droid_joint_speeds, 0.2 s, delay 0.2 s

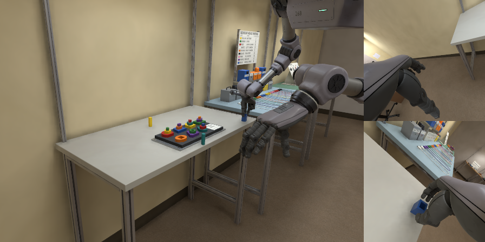R joints -44 23 93 0 -80 152, 5 -500 898, 0 0 -100, -77 -64 0, 41, tips 15 19 124, 23 75 125, 5 75 125, -11 40 66, -27 38 59. L joints -3 20 105 22 -58 -7, 493 357 1074, 12 3 -99, -98 18 -11, 96, tips 15 12 123, 26 -105 124, 5 -106 125, -16 -106 122, -40 -102 103. Torso joints 726. Base. Camera 885 846 1340, -30 -90 -31, -95 31 2

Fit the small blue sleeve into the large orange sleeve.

[0.01, -0.01, -0.02, -0.01, 0.02, 0.00, 0.57, 0.000, 0.000, 0.000, 0.000, 0.000, 0.000, 0.000, 0.000, 0.000, 0.000, 0.000, 0.000, 0.000, 0.000, 0.000, 0.00, 0.00, 0.00, 0.00, 0.00, 0.00, 0.00, 0.000, 0.000, 0.000, 0.000, 0.000, 0.000, 0.000, 0.000, 0.000, 0.000, 0.000, 0.000, 0.000, 0.000, 0.000, 0.000, 0.000, 0.000, 0.00]
